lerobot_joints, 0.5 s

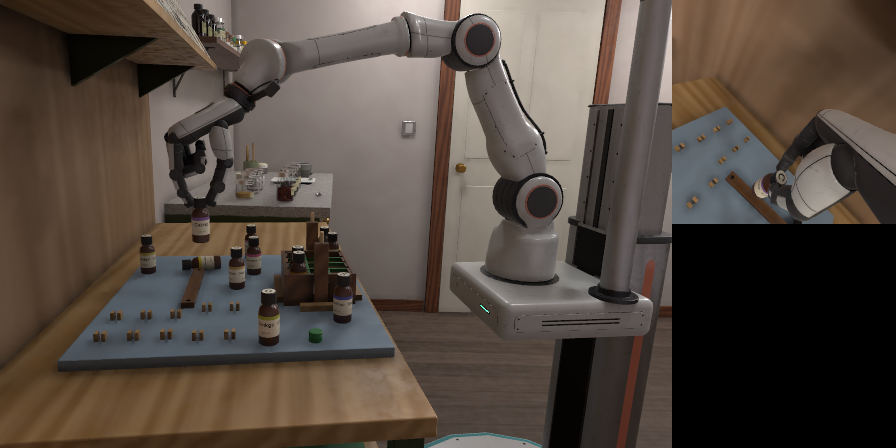R joints -1 21 82 -1 46 -30, 763 64 218, 2 -1 -100, 97 23 2, 8, tips 21 44 176, 23 84 178, 10 62 90, -14 59 81, -31 59 73. Torso joints 484. Base. Camera 626 1004 365, -13 -97 -21, -99 13 2
{"j1.pos": -1.3, "j2.pos": 20.8, "j3.pos": 82.1, "j4.pos": -1.5, "j5.pos": 46.5, "j6.pos": -30.0, "grip.pos": 6, "thumb_x.pos": 21.5, "thumb_y.pos": 44.2, "thumb_z.pos": 176.1, "index_x.pos": 23.1, "index_y.pos": 83.5, "index_z.pos": 177.9, "middle_x.pos": 9.6, "middle_y.pos": 62.4, "middle_z.pos": 90.4, "ring_x.pos": -14.2, "ring_y.pos": 58.7, "ring_z.pos": 80.8, "little_x.pos": -30.7, "little_y.pos": 58.5, "little_z.pos": 72.9, "t1.pos": 483.9, "forward.pos": 0.0, "left.pos": 0.0, "turn_left.pos": 0.0}

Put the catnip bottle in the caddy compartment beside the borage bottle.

{"j1.pos": 6.2, "j2.pos": 1.0, "j3.pos": 107.3, "j4.pos": 15.1, "j5.pos": 50.3, "j6.pos": -62.0, "grip.pos": 0, "thumb_x.pos": 23.4, "thumb_y.pos": 61.3, "thumb_z.pos": 171.3, "index_x.pos": 25.4, "index_y.pos": 67.5, "index_z.pos": 172.6, "middle_x.pos": 9.6, "middle_y.pos": 64.0, "middle_z.pos": 88.7, "ring_x.pos": -14.3, "ring_y.pos": 61.4, "ring_z.pos": 79.5, "little_x.pos": -30.8, "little_y.pos": 59.7, "little_z.pos": 72.5, "t1.pos": 483.9, "forward.pos": -0.1, "left.pos": 0.1, "turn_left.pos": 0.0}
